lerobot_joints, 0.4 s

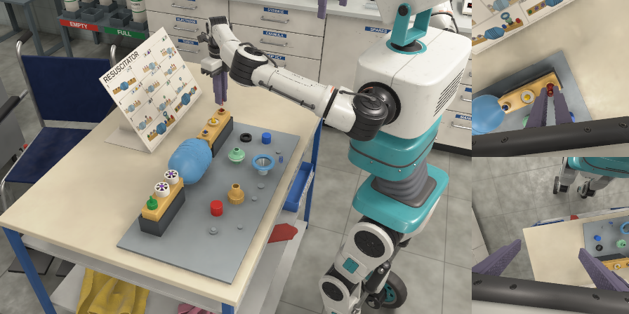R joints 145 37 -112 89 -48 105 -132, 406 -211 403, 0 0 -100, 0 100 0, 128. L joints 103 16 -108 56 -72 85 38, 596 144 150, 0 0 -100, 2 -100 0, 14. Torso joints 400. Base. Camera -293 1119 984, 50 -59 -64, -77 -64 -1
{"right_j1.pos": 145.1, "right_j2.pos": 37.4, "right_j3.pos": -112.3, "right_j4.pos": 88.6, "right_j5.pos": -48.1, "right_j6.pos": 104.9, "right_j7.pos": -131.7, "right_grip.pos": 100, "left_j1.pos": 103.0, "left_j2.pos": 16.3, "left_j3.pos": -108.0, "left_j4.pos": 56.2, "left_j5.pos": -71.5, "left_j6.pos": 85.4, "left_j7.pos": 38.0, "left_grip.pos": 11, "t1.pos": 400.1, "forward.pos": 0.0, "left.pos": 0.0, "turn_left.pos": 0.0}

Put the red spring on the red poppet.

{"right_j1.pos": 145.1, "right_j2.pos": 37.4, "right_j3.pos": -112.3, "right_j4.pos": 88.6, "right_j5.pos": -48.1, "right_j6.pos": 104.9, "right_j7.pos": -131.7, "right_grip.pos": 100, "left_j1.pos": 102.2, "left_j2.pos": 16.7, "left_j3.pos": -108.4, "left_j4.pos": 57.4, "left_j5.pos": -72.1, "left_j6.pos": 84.2, "left_j7.pos": 38.7, "left_grip.pos": 8, "t1.pos": 400.1, "forward.pos": -0.2, "left.pos": 0.0, "turn_left.pos": 0.0}
